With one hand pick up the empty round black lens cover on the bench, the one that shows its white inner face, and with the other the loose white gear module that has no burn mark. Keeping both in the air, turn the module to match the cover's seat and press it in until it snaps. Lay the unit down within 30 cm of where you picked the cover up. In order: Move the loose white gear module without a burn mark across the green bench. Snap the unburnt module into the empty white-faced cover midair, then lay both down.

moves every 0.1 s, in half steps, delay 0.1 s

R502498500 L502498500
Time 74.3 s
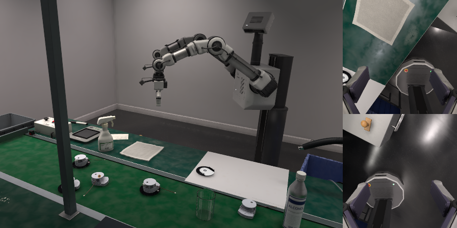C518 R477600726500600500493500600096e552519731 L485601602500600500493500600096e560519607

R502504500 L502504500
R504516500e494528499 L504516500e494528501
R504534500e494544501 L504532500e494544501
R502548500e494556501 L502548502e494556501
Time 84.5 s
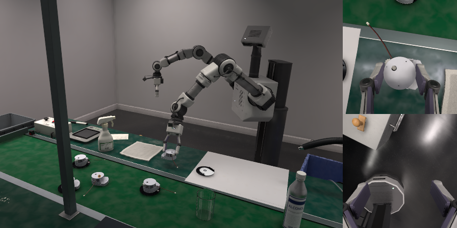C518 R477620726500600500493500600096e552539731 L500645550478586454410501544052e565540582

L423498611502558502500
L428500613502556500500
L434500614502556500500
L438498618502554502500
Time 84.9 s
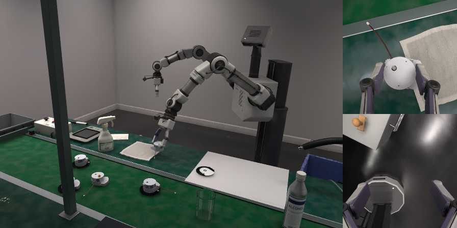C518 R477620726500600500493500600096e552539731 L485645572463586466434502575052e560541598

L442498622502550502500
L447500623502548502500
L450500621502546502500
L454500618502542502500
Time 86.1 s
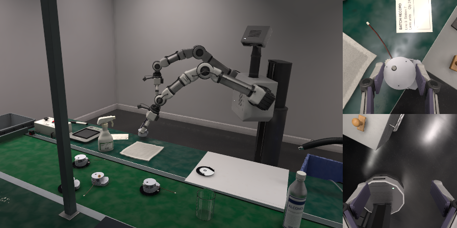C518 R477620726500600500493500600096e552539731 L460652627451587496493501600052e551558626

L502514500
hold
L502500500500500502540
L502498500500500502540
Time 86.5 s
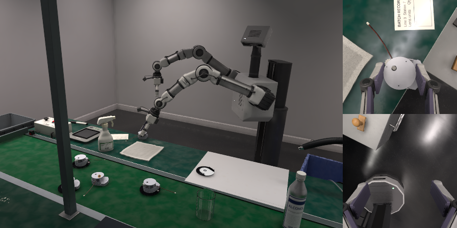C518 R477620726500600500493500600096e552539731 L460655627450587496493500600052e550559626

L502498500500500500540
L502498500500500500527
hold
hold
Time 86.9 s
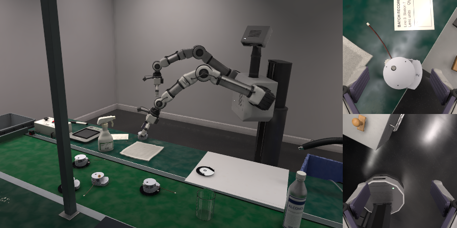C518 R477620726500600500493500600096e552539731 L460655627450586496493500600096e550559626

hold
hold
hold
L502498498
L502498496
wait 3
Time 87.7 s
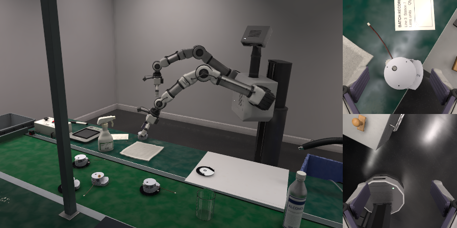C518 R477620726500600500493500600096e552539731 L460655627450586496493500600096e550559626

R500504480496492502500 L526478500
R496512458492486503500 L552456497500498498500
R497516442488478503500 L579446481499488492500
R496518434484474505500 L595454458499474484500
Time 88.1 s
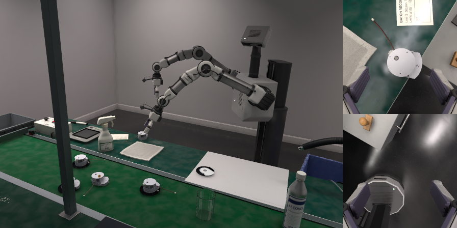C518 R476623719499600495484505599096e551540728 L469648626451587495490501600096e555549628

R494522426481472508500 L596470431500458478500
R491526422477470510500 L593488412502446476500
R489524419473468512500 L586500406502440478500
R491522420471468515500 L580504407498438482500
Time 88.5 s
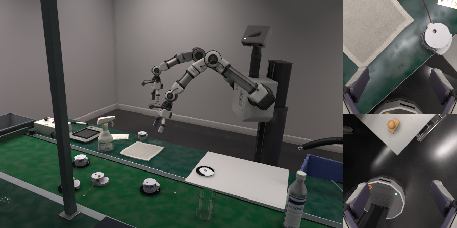C518 R474628703496598480463517591096e549544723 L488645610468593483458503591096e561538622

R493522422472468519500 L578502409493436485500
R491522422474468520500 L574502411489436489500
R491524420474470522500 L575502413485436491500
R491526418474472524500 L573502413480438496500
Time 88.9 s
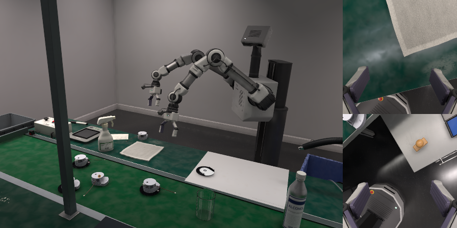C518 R472633687491592461441527576096e548548718 L503646592487594468424511563096e563535613

R491524418476472528500 L573502413476438498500
R491524418479472530500 L575500413474440502500
R491524416481474532500 L574500411472440504500
R490526415485476531500 L576500409471442509500
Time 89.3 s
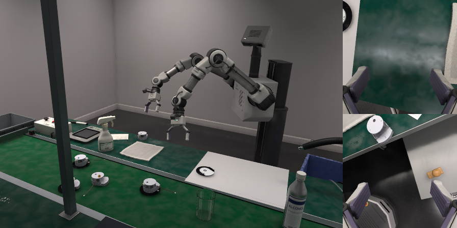C518 R470638670483582445423523559096e547553712 L517646574503587451404517524096e563535604

R490526415487480531500 L580502405471442513500
R491524416489482531500 L584504402475442516500
R491522420491484529500 L584508400484440520500
R492522426492486527500 L580516403492442519500
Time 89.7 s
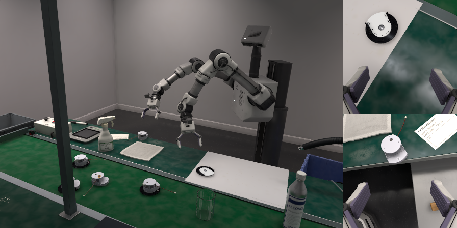C518 R468644652475573437412510546096e546561703 L534648555516580443402507482096e567536585

R492520434492488523500 L563532416495456514500
R493516446494490519500 L545544436497474508500
R497510468495494510500 L523532466
L509510489498496500500
